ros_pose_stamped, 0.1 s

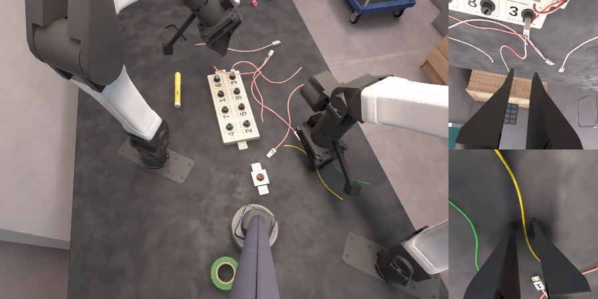R 212 -89 12, 4 3 -100, -72 69 0, 20. L 362 254 127, 36 -46 -81, 79 62 0, 20. Camera -105 25 593, 40 19 -90, 43 -90 0
right_pose: {position: {x: 0.2119, y: -0.0895, z: 0.0123}, orientation: {x: -0.392, y: 0.920, z: 0.008, w: 0.025}}
right_gripper: {position: 0.0200}
left_pose: {position: {x: 0.3622, y: 0.2544, z: 0.1266}, orientation: {x: 0.417, y: 0.856, z: -0.135, w: 0.274}}
left_gripper: {position: 0.0199}

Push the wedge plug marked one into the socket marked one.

right_pose: {position: {x: 0.2106, y: -0.0912, z: 0.0153}, orientation: {x: -0.392, y: 0.920, z: 0.006, w: 0.021}}
left_pose: {position: {x: 0.3622, y: 0.2542, z: 0.1264}, orientation: {x: 0.417, y: 0.856, z: -0.135, w: 0.274}}
left_gripper: {position: 0.0198}
